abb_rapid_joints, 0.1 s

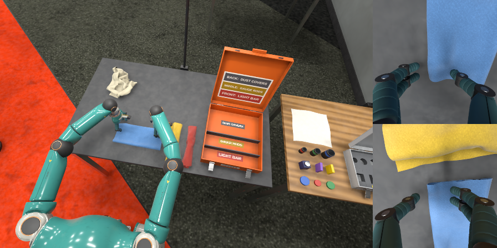R joints 124 39 -80 45 95 -91 -146, 693 -129 35, 4 0 -100, -100 1 -4, 60, tips 0 -39 146, 12 38 147, -12 38 147. L joints 122 38 -73 47 -90 92 -144, 690 114 32, 4 -1 -100, -100 0 -4, 60, tips 0 39 145, 12 -38 147, -12 -38 146. Torso joints 317. Base. Camera 197 -325 1124, 46 3 -89, 16 -99 5
T_ROB_R: MoveAbsJ [124.0,39.1,-79.5,45.5,95.3,-90.7,-145.7], vmax, fine, tool0;
T_ROB_R: g_MoveTo 59.8;
T_ROB_R: Set_thumb [0.0,-38.9,145.8];
T_ROB_R: Set_index [11.5,38.1,146.9];
T_ROB_R: Set_middle [-11.5,38.0,146.9];
T_ROB_L: MoveAbsJ [121.8,37.6,-73.4,46.6,-90.0,92.3,-144.5], vmax, fine, tool0;
T_ROB_L: g_MoveTo 60.4;
T_ROB_L: Set_thumb [0.0,39.2,145.4];
T_ROB_L: Set_index [11.5,-38.1,146.7];
T_ROB_L: Set_middle [-11.5,-38.5,146.2];
Set_torso [316.5];
Set_base [0.0,0.0,0.0];

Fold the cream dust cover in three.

T_ROB_R: MoveAbsJ [123.8,39.9,-79.3,47.0,94.5,-88.9,-145.0], vmax, fine, tool0;
T_ROB_R: g_MoveTo 60.5;
T_ROB_R: Set_thumb [0.0,-39.2,145.8];
T_ROB_R: Set_index [11.5,38.8,146.8];
T_ROB_R: Set_middle [-11.5,38.7,146.9];
T_ROB_L: MoveAbsJ [121.6,38.4,-73.5,48.2,-90.9,90.5,-143.7], vmax, fine, tool0;
T_ROB_L: g_MoveTo 61.2;
T_ROB_L: Set_thumb [0.0,39.8,145.2];
T_ROB_L: Set_index [11.5,-38.0,146.8];
T_ROB_L: Set_middle [-11.5,-39.4,146.4];
Set_base [-0.2,0.0,0.0];
